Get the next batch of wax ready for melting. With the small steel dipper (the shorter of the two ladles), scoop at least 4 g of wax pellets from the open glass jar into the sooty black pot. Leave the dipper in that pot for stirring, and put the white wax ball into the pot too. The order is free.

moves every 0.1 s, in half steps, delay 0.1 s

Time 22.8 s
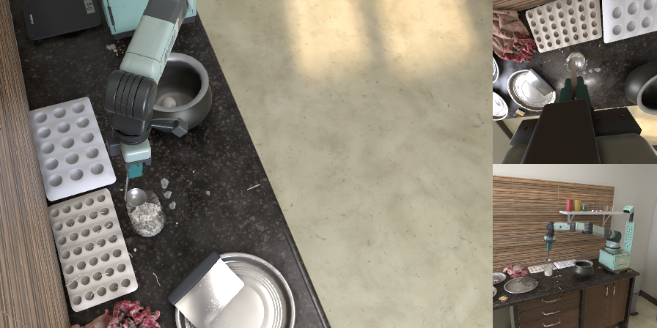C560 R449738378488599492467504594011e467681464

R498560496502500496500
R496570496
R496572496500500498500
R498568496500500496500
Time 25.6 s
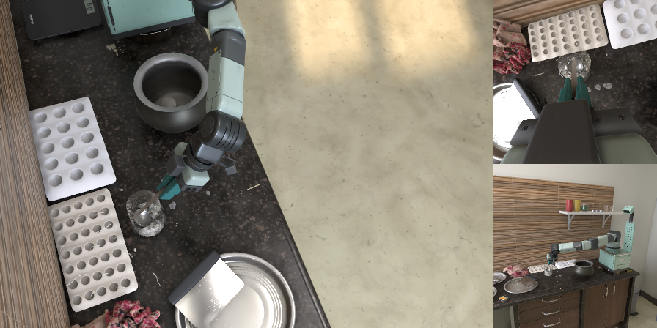C560 R462768381437574477466500594011e489715474

R514510504498500508500
R508502502504500490500
R506494502506500478500
R506490504509500474500
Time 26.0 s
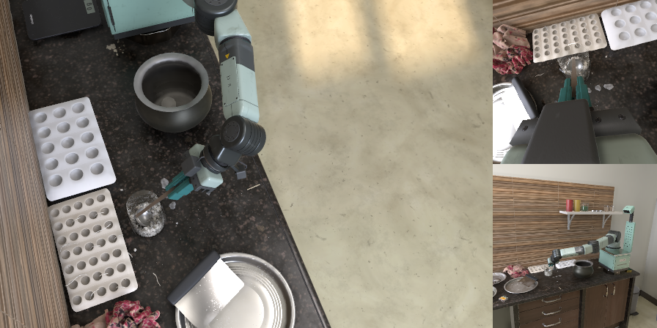C560 R465769382436573477467500594011e489715475

R504484502509500470500
R498484500509500470500
R492484498509500468500e488456490
R486486498509500466500
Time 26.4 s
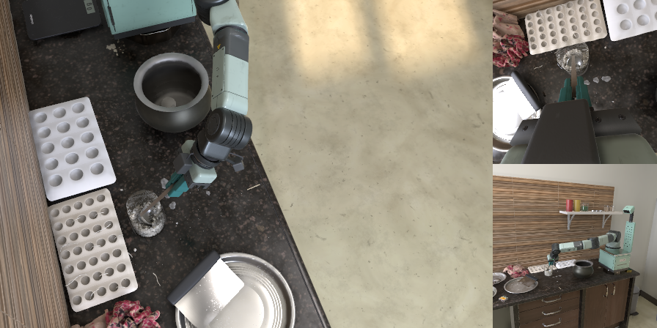C560 R465766382452586482467501594011e488705473

R476488493509500464500
R470492491511498464500
R468494491511498464500
R466496491511500462500
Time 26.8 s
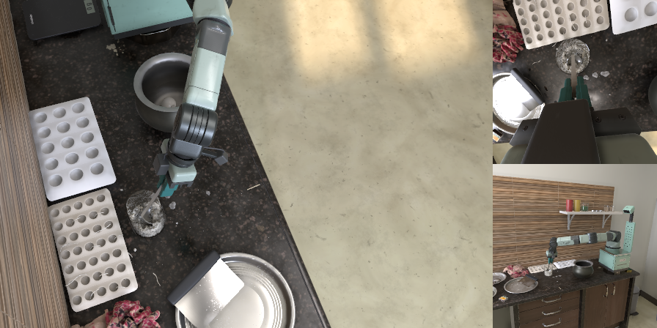C560 R459764380476596488466503594011e480696467

R466498491511500462500
R464500489511498462500
R464500489511498462500
R464498489511498462500
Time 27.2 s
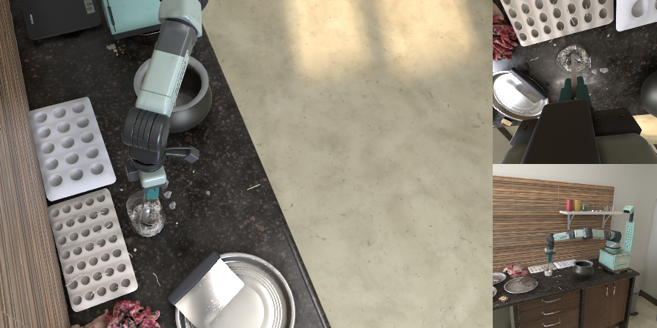C560 R452764378498600495467504594011e464691460

R470488491509498470500
R476476493504500480500
R486460496502500494500
R492448496500500504500
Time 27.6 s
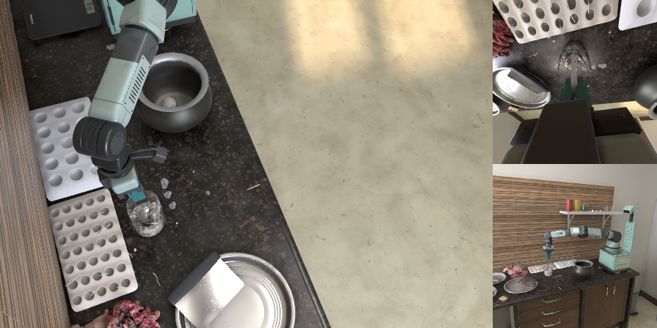C560 R446759376517599500467506594011e452690456

R502434500498500510500e518474510
R506428502496500514500
R508432502496500514500
R504446502498502510500
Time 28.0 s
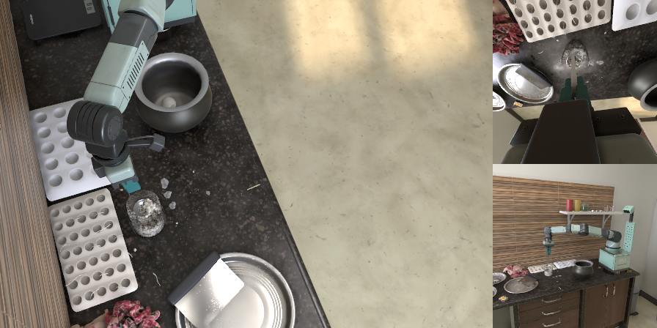C560 R447745377509600498466505594011e456683458

R502468500
hold
R500500500
hold
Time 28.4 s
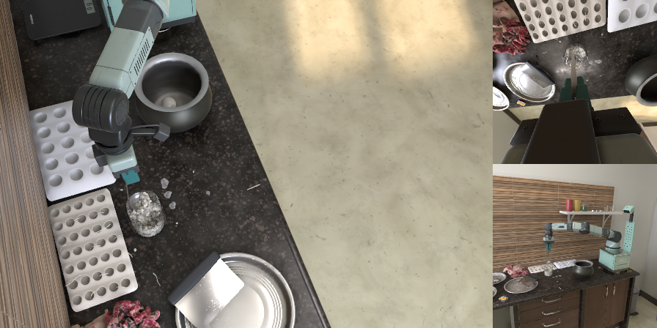C560 R447741377507600497467505594011e456682459

hold
hold
R504498502
R516492510
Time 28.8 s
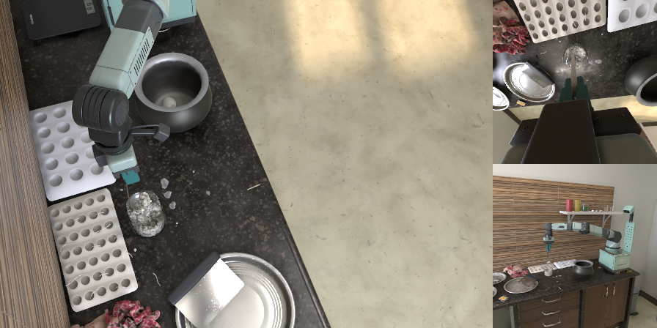C560 R447741377507600497467505594011e456681459

R532484521502498498500
R545478537506496494500
R549476551508496492500
R545476563508498492500
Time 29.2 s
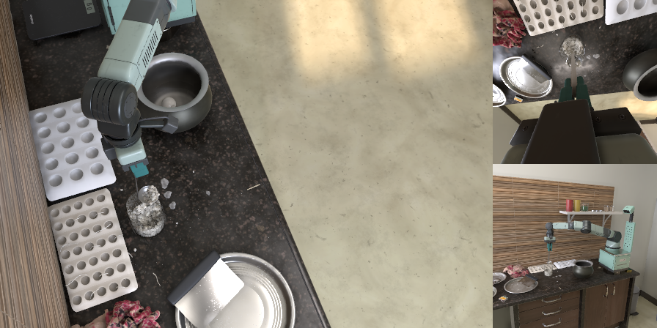C560 R456737384510599501465503594011e464675464

R536478573508498492500e555452549
R524480583506498492500e553450555
R514484588506498494500
R506488594504498496500
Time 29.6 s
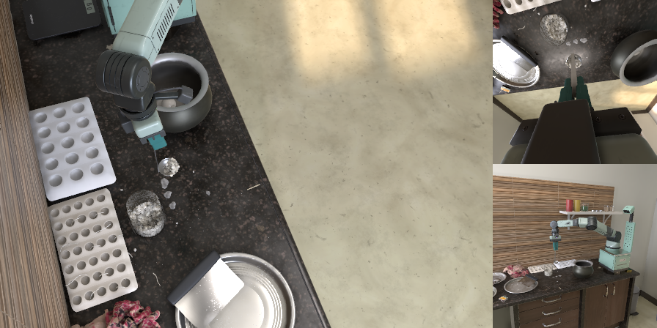C560 R462733401516599505464501593011e474664476

R500490598504498498500
R492492600e533448569
R488494600e529454569
R486498598e523454570
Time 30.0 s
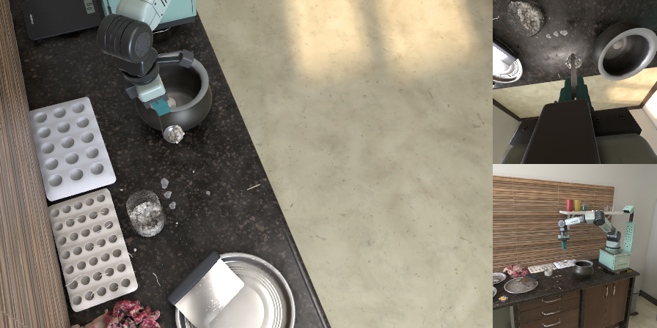C560 R461731419517598506464500593011e481653491

R482498598500500502500e517454570
R482500598500500506500e514458574
R482502600498500508500e514460580
R486504596496500512500e520470586
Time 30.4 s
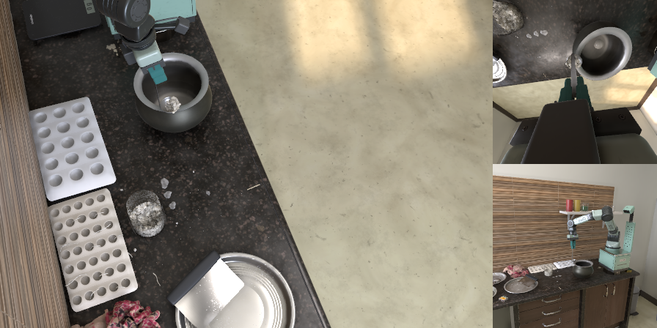C560 R457731442514599505463500593011e484644506

R494504588494500518500
R510506572491500528500
R525510557487500538500
R541514541483500550500
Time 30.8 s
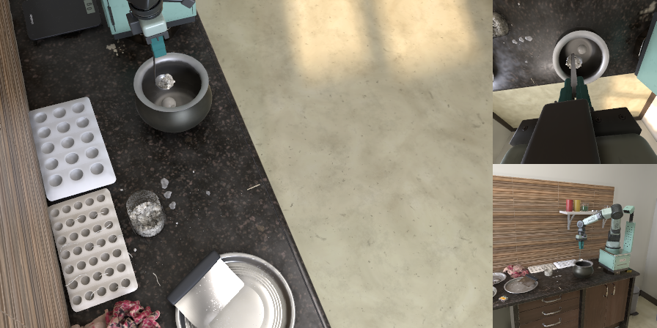C560 R458733457500600500464500593011e493644528

R551516527479500556500e601614622
R558522523477500558500e593644620
R560530523477500560500
R558534521479500558500
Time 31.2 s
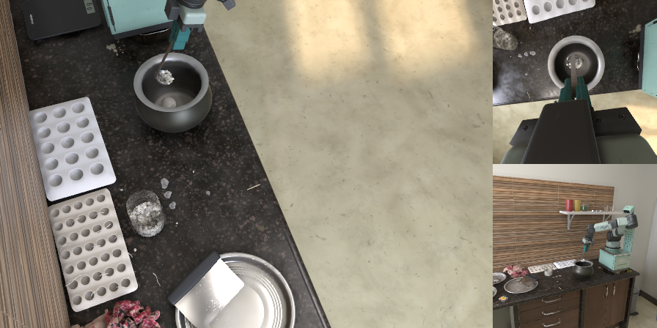C560 R470737464456588483464500593011e512672553

R558538521479500558500
R556542521477500558500
R552544519477500560500e503670548
R542544517479500558500e491656528
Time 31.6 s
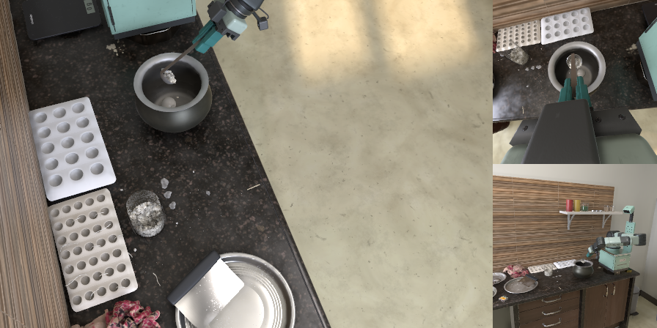C560 R482746468424558470464500593011e516707567

R536546515479500556500e482642512
R530546513479500556500e480614500
R524542509481500554500e486578486
R518540506481500552500e490558478
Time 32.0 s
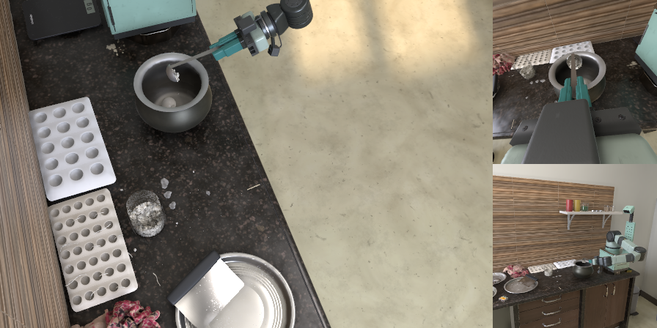C560 R488755471408518464464500593011e513731567

R514538504481500550500e491552470
R508532504483500542500e493544470
R506524502487500532500e493534474
R502514500494500518500e496520484
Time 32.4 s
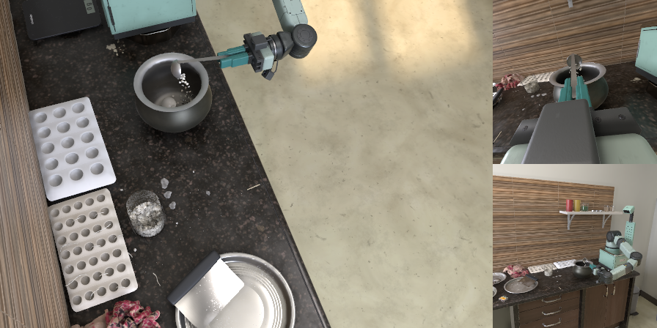C560 R490761472408487464463500593011e511740561

hold
hold
R500498500
hold
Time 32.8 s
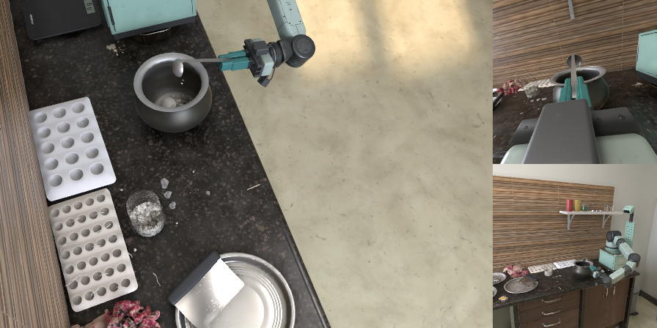C560 R491762472408482464464500593011e511741560

hold
hold
R497478474504500486500e522448484
R491456446511500472500e537408469
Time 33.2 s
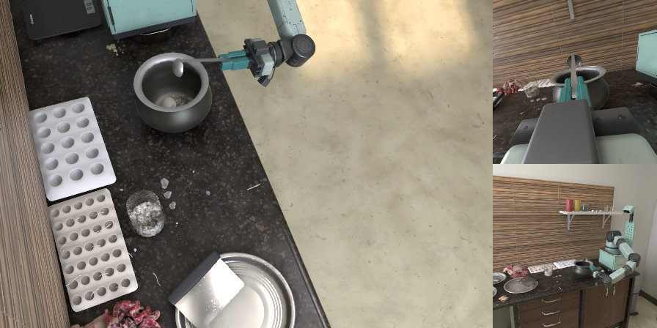C560 R490761470408485464463500593011e512738559

R484450416513502466500e537402445
R478458398513502468500e526420425
R474464383511502470500
R473472379509500472500
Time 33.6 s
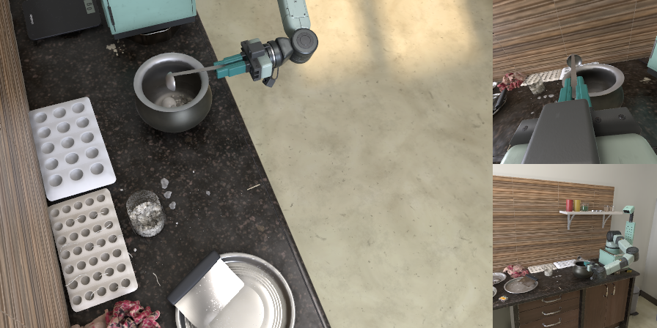C560 R487752453407508465465500594011e519719544

R471480379509498476500
R469484377509498476500
R469490377508500478500
R469494377508500478500
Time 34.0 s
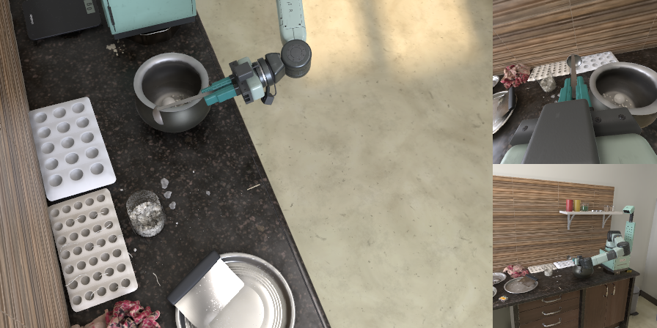C560 R480748424410529467466500594011e517709521

R467498379509500476500
R467500379509498476500
R465504381509498474500
R464512385511500470500
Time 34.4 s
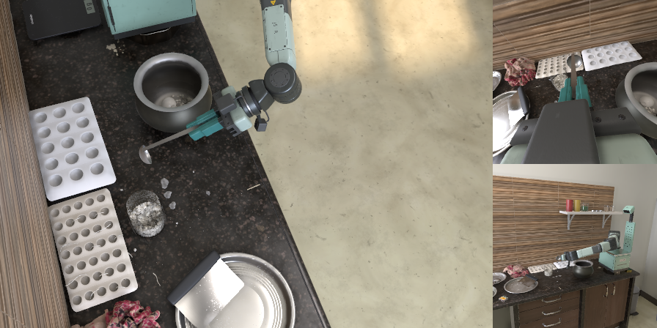C560 R474748402415543470466500594011e506703495

R466526401511500468500
R470542421511500468500
R481558452508500478500
R488568478504500488500
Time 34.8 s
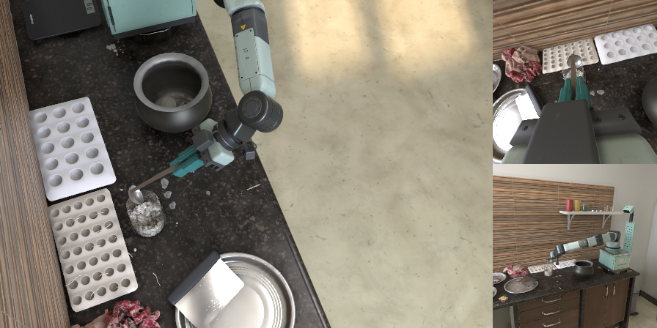C560 R466755382427564475467500595011e490703475

R498572496502498494500
R496564498502498494500
R494548498502500492500
R494530498504500488500
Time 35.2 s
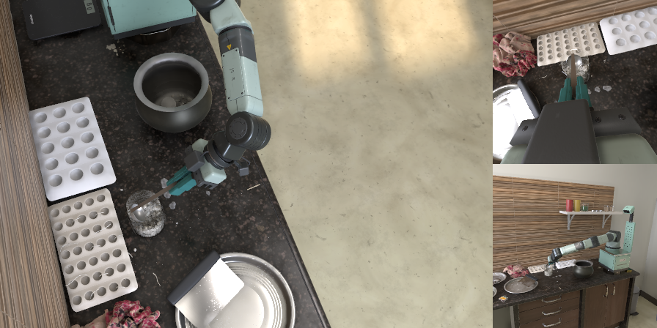C560 R465768381430568475467500594011e487709473

R494518498506500482500
R494510498506500478500
R496502500507500474500
R500498502509500472500e490462494
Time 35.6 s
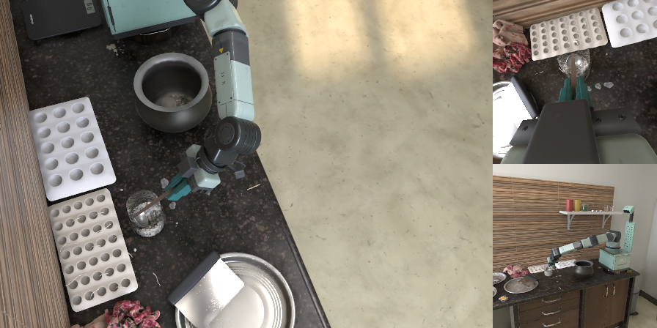C560 R464770381439576478467500594011e485703471

R502494502509500472500
R500490502509500472500
R500488502509500472500
R500488502509500472500
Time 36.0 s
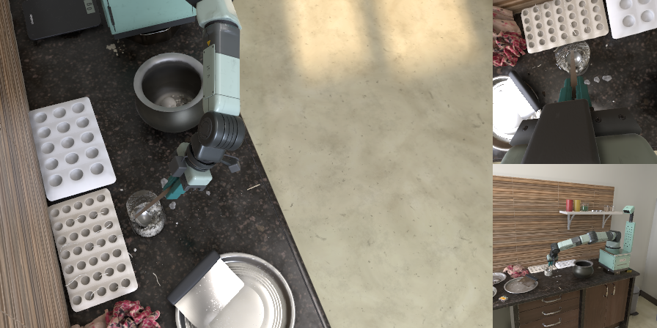C560 R464768381456588483467501594011e482695469

R496488500509500472500
R490490498509498470500
R478492496509498466500
R472494493511500464500
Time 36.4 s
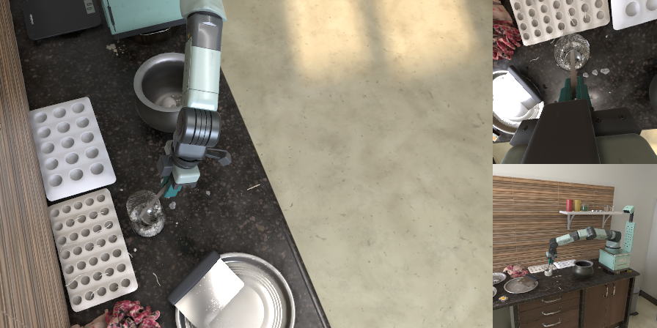C560 R462766381473595488466502594011e474686466

R468496491511500464500
R464498489511498462500
R464498489511498462500
R464500489511498462500
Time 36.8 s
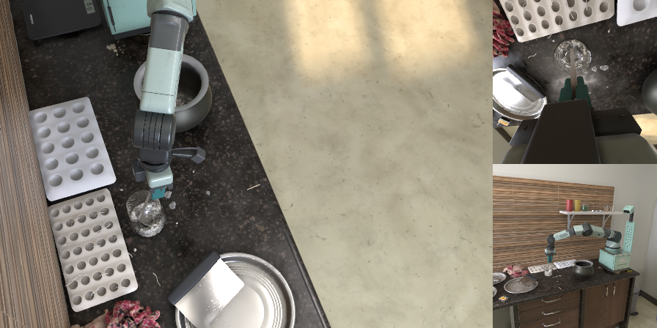C560 R454765379501600496467504594011e458683459

R466500489511498464500
R466496491509500466500
R474484493507500476500
R480472494504500486500
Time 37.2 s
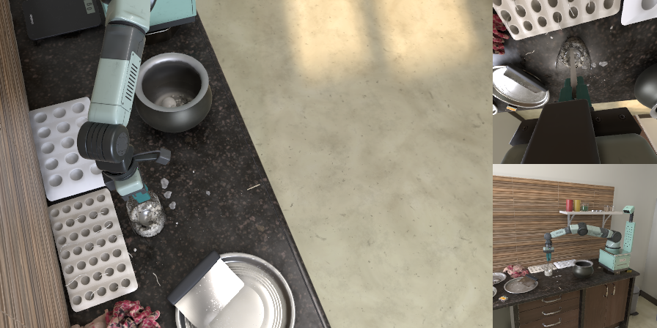C560 R448763377522597502467505594011e442686454

R490458496500500498500
R496446500498500506500
R502432500498500512500
R506430502498500512500
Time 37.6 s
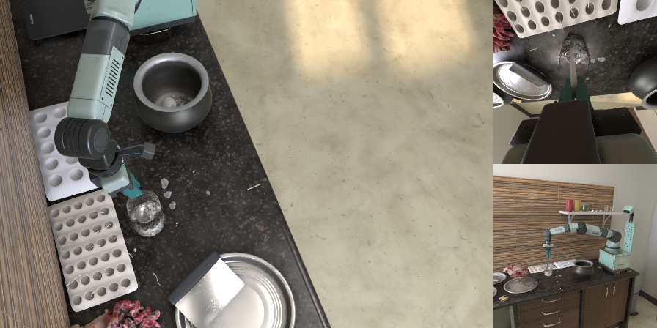C560 R447754376523597502467505594011e442682455

R508432502496500512500
R504446502496500510500
R502470502
R500490500
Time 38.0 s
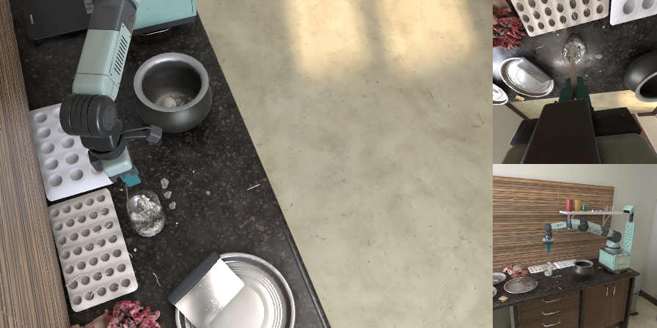C560 R448741377515599500466505594011e445675458

hold
hold
hold
R516494510502492498500
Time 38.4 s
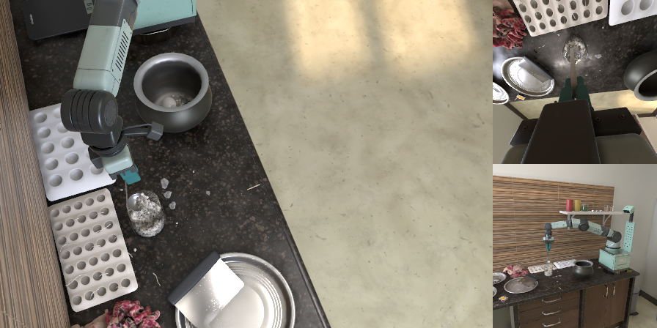C560 R448740377515599500466505594011e445675458

R534486521506480496500
R547476535508470496500
R551474547510464494500
R549474561510460492500e532466523
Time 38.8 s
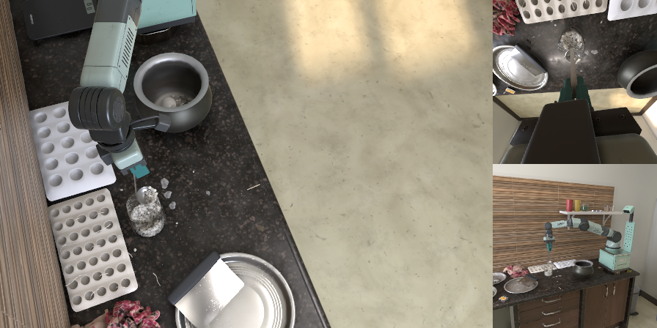C560 R457736384518598508449502586011e448672460

R537478569512460492500e531458529
R526480579510466492500e529444539
R516484586510472492500
R508488592506478496500
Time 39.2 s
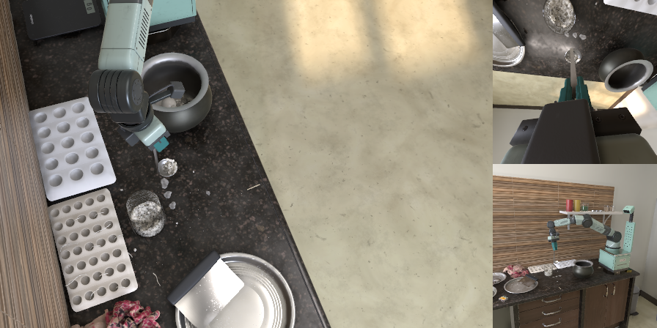C560 R463732400520596520429500570011e455660468

R500490596504486498500
R494492598
R488494600502498500500
R486498600
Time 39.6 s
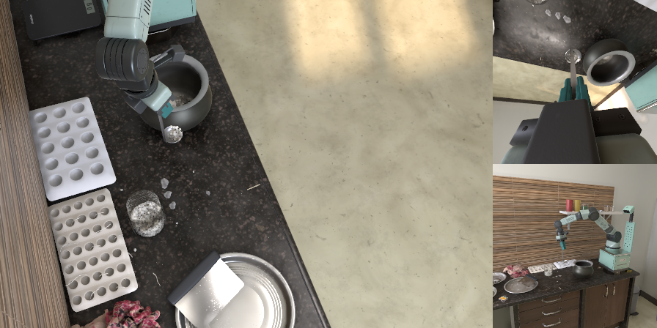C560 R462731418519595523425500566011e457644482

R484498600500498502500
R482500600500500506500e498446572
R484502600500500508500e498450574
R488504594498500514500
